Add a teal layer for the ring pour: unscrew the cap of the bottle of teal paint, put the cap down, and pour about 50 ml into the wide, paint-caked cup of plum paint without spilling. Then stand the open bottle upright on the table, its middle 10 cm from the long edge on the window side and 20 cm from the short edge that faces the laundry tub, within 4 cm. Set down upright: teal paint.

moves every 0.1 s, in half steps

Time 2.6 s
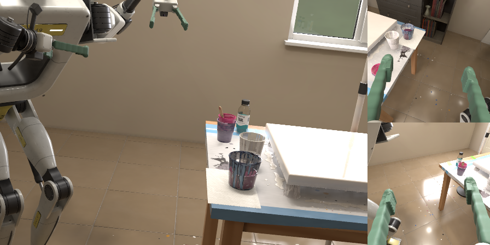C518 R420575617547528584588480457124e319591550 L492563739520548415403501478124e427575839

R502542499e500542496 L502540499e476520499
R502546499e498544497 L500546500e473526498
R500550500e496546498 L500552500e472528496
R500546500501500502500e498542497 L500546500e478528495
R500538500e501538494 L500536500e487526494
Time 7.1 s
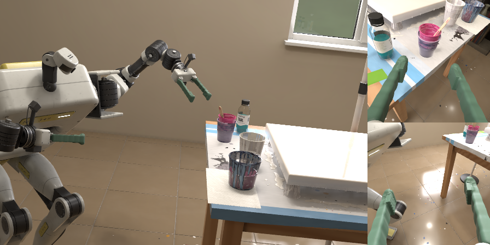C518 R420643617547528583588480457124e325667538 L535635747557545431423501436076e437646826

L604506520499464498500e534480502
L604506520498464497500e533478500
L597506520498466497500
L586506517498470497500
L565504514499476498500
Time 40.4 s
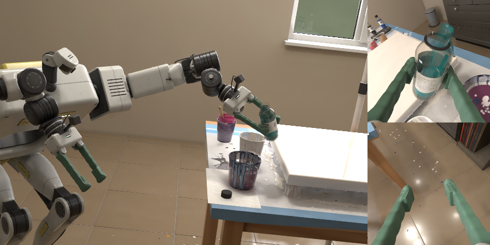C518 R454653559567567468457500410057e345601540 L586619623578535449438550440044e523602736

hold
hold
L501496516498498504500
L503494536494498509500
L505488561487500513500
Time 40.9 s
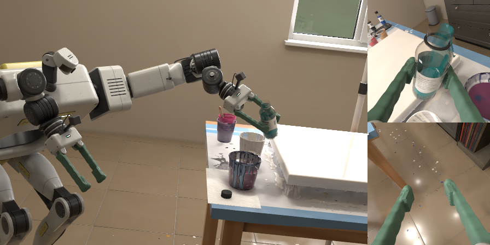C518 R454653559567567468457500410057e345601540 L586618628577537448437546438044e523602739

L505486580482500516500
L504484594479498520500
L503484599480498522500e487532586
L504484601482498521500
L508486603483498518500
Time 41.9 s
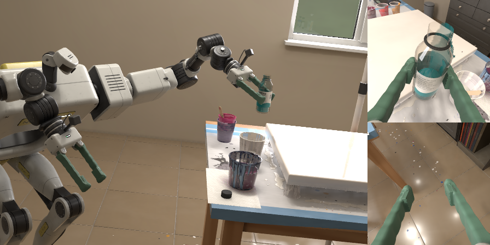C518 R454653559567567468457500410057e345601540 L590611684568541439432505427044e512620783

L508494603494498506500
L508496603496498505500
L507498606498498504500
L506498605
L506500605500498500500
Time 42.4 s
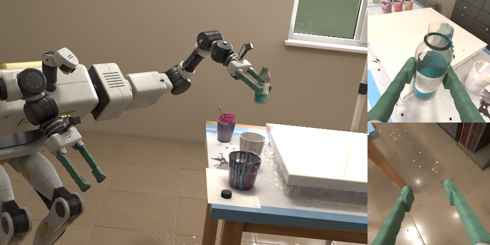C518 R454653559567567468457500410057e345601540 L592610712567541439432500426044e505629794

L508500603500496500500
L508504603
Re500502500 L507514597e479522523
L505526591e472524527
L505552584501496502500e459532540
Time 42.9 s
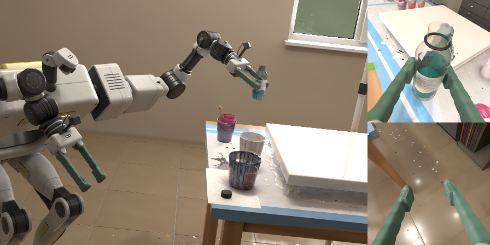C518 R454653559567567468457500410057e345602540 L593615739568541440434500425044e499636800

L505574568e439536550
L504590540e432536550
L501596521e434538541
L501598509
L499596503
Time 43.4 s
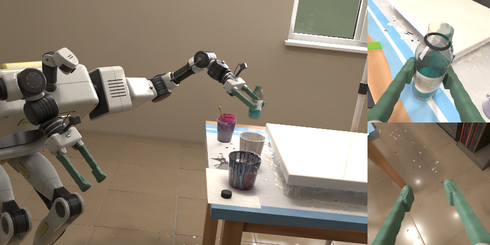C518 R454653559567567468457500410057e345601540 L594640747569542441435500424044e484646812

L500580500
L499558498
L497540499
L498530501
L500518500
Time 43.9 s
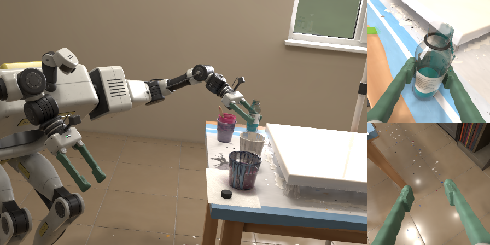C518 R454653559567567468457500410057e345601540 L594654747569541440435500424044e477652814

hold
hold
hold
hold
hold
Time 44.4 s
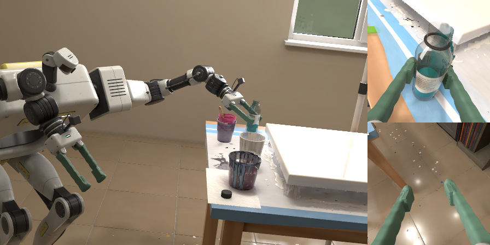C518 R454653559567567468457500410057e345601540 L594654747569541440435500424044e477653814

hold
L500502500500500500540
L500502500500500500540
L500500500500500500540
hold
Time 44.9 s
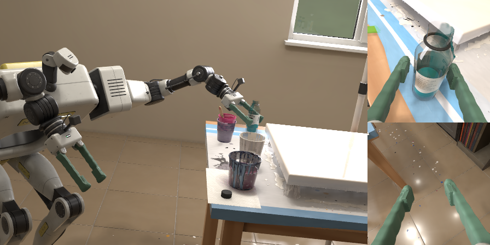C518 R454653559567567468457500410057e345601540 L594654747569541440435500424076e477653814

hold
hold
L499500503
L493494507
L483488515
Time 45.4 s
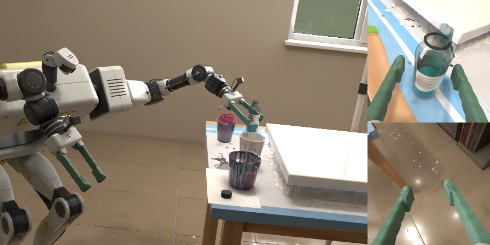C518 R454653559567567468457500410057e345601540 L593653748569541440435500424085e476653815

L473476524503500501500
L462462531504500502500
L459442533505500508500
L462430533510500513500
L473442521509500511500
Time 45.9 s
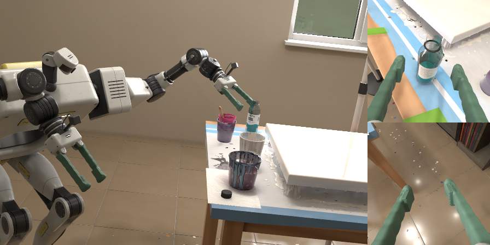C518 R454653559567567468457500410057e345601540 L583639757567548443435501424086e477648815

L486460511505500508500
Re500500500 L493470507504500507500e522466491
Re500500500 L493474507506500506500e512460497
L492472505506500506500e499454503
L492472505506500506500e497446502
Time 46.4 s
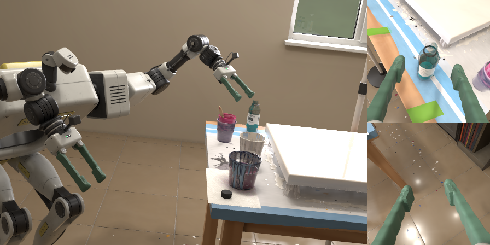C518 R454653559567567468457500410057e346602540 L581631759564555446435500424085e480638814

L492474505504500507500e494448501
L494476506503500505500e494458501
Le498480501
hold
L502500499
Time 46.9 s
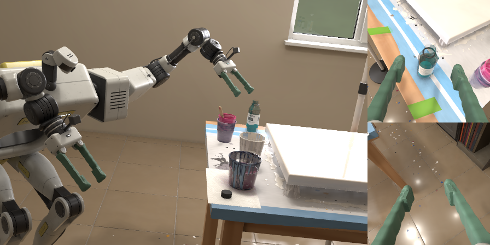C518 R454653559567567468457500410057e345601540 L580627760562557447435500424085e480629814

hold
L500500500
hold
hold
hold
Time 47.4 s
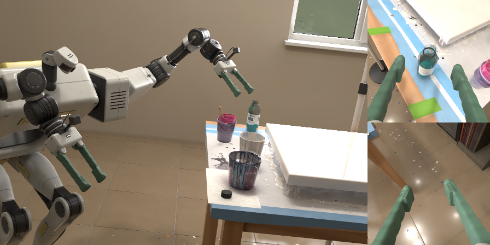C518 R454653559567567468457500410057e345601540 L580627760562557447435500424085e480629814

hold
hold
hold
hold
hold
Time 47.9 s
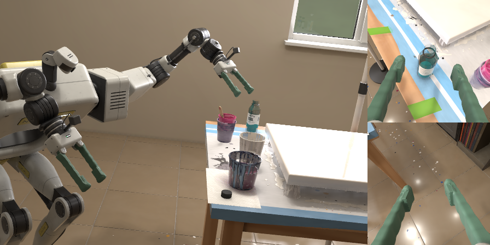C518 R454653559567567468457500410057e345601540 L580627760562557447435500424085e480629814

hold
hold
hold
hold
hold
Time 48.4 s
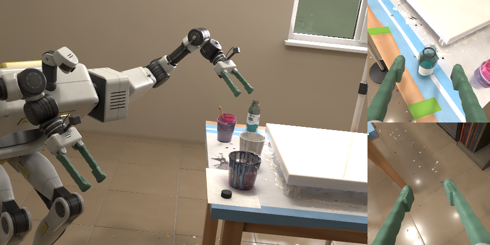C518 R454653559567567468457500410057e345601540 L580627760562557447435500424085e480629814

hold
hold
hold
hold
hold
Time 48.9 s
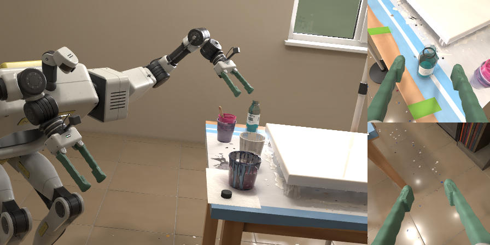C518 R454653559567567468457500410057e345601540 L580627760562557447435500424085e480629814

hold
hold
hold
hold
hold
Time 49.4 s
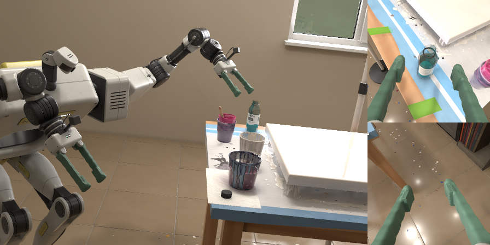C518 R454653559567567468457500410057e345601540 L580627760562557447435500424085e480629814

done
